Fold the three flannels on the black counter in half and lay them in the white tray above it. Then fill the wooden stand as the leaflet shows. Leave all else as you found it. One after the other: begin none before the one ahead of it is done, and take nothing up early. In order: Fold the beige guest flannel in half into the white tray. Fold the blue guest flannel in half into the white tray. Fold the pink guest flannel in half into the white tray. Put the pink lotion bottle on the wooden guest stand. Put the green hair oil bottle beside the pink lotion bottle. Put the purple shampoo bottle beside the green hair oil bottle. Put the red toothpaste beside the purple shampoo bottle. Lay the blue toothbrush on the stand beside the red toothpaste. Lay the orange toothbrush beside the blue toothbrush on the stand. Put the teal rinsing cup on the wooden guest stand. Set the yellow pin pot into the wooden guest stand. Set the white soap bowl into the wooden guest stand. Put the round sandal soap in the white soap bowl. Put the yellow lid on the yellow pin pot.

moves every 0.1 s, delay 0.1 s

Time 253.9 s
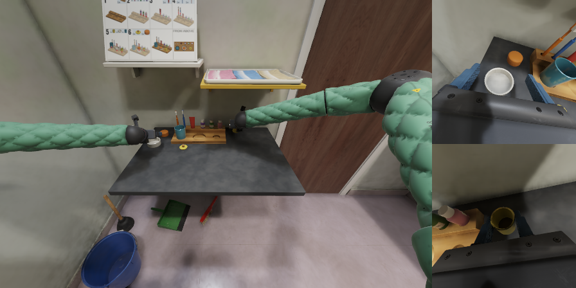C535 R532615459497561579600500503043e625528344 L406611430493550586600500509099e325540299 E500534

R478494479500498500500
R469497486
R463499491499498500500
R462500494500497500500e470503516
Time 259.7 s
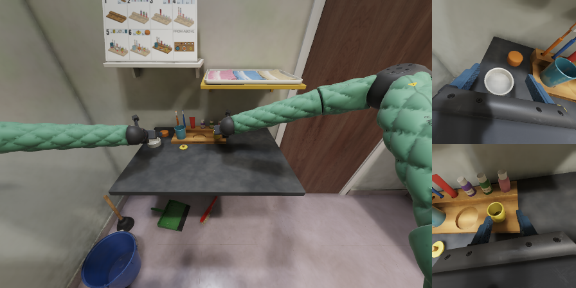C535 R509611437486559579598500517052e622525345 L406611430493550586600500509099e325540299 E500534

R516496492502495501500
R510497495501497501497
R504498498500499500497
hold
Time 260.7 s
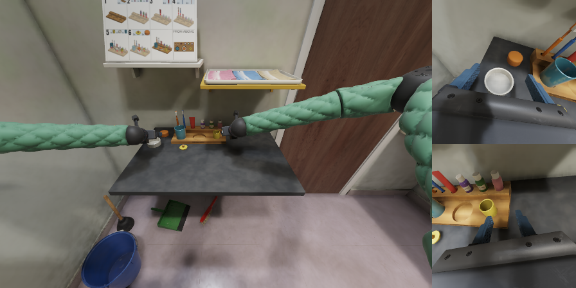C535 R516610434480558579597500525049e631525340 L406611430493550586600500509099e325540299 E500534

L500502500495501500500
L500504500492502500500e505501508
L500507500489502500500e504505508
L500510500487502499500
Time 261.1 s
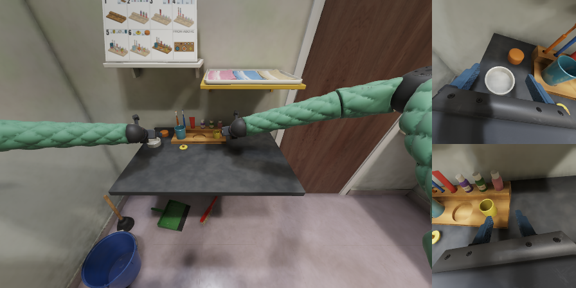C535 R516610434480558579597500525049e631525340 L406613431494556583600500507099e325539300 E500534

L500510501487503499500
L500508501486503499500
L500508500487503500500e510496514
L501507500487503500500
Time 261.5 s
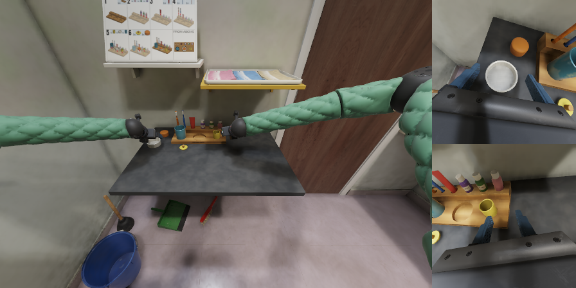C535 R516610434480558579597500525049e631525340 L405618431498572569600500503099e328537303 E500534

L499509499488502500497
L500506500492501499497
L501507500495501500500
L501506501
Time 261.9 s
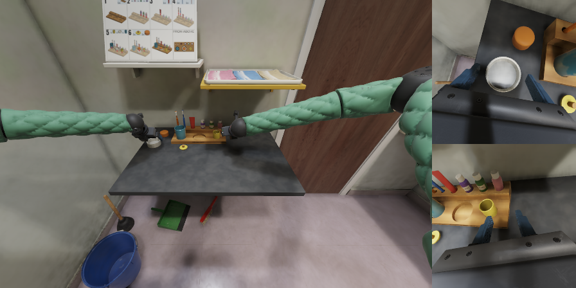C535 R516610434480558579597500525049e631525340 L405622432500581559600500500096e329536305 E500534

L501505501
L500504500
L500502500
hold
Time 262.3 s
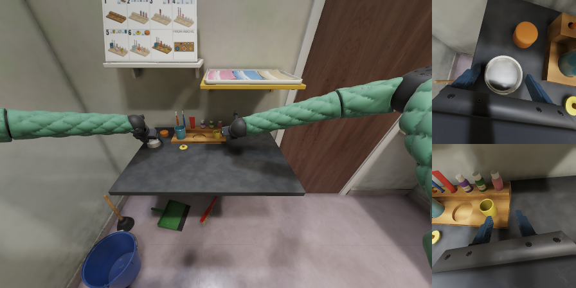C535 R516610434480558579597500525049e631525340 L405625432500582557600500500096e330536307 E500534

hold
hold
L501498499500500500489
hold
hold
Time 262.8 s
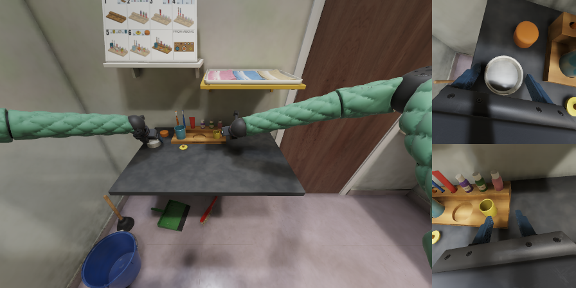C535 R516610434480558579597500525049e631525340 L405625433500582557600500500090e330536307 E500534

hold
L501498498500500500486
hold
hold
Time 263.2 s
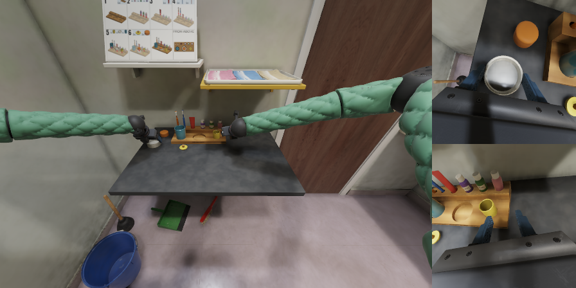C535 R516610434480558579597500525049e631525340 L405625432500582557600500500079e330536307 E500534

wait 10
L501495499
L502492498
L504487496
L506483494
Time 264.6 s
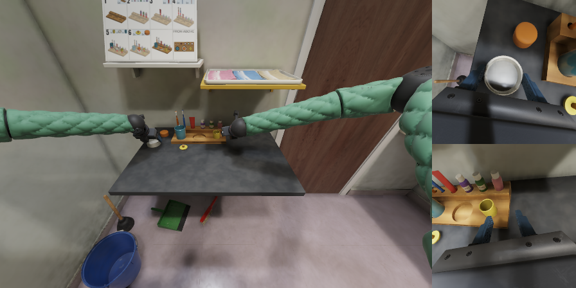C535 R516610434480558579597500525049e631525340 L405624432500582557600500500079e330536307 E500534

L511482493
L518484492
L529487491e513492515
L538490489e517492520
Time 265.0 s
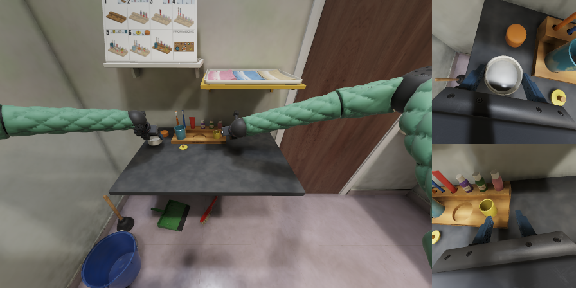C535 R516610434480558579597500525049e631525340 L411618429500582557600500500079e330534306 E500534

L543492488e519494523
L545493488e521495525
L545495491e523494526
L547496493500501500500e527495529
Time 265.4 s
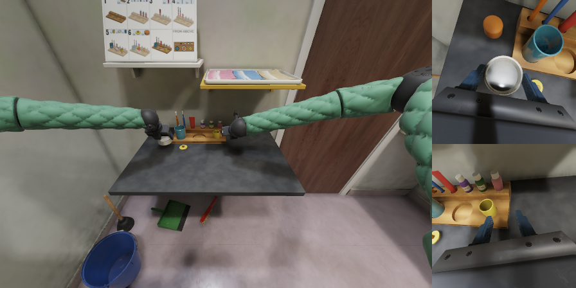C535 R516610434480558579597500525049e631525340 L428615425500582557600500500079e336530313 E500534

L547497496500502500500e529496530
L549497498500503500500
L547498501501503500500
L546498503
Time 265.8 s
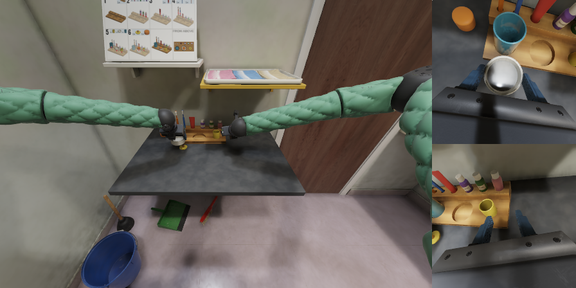C535 R516610434480558579597500525049e631525340 L448614424502582557600500497079e347527323 E500534

L540499510500502500500
L534498518e535500528
L529499525
L525498528
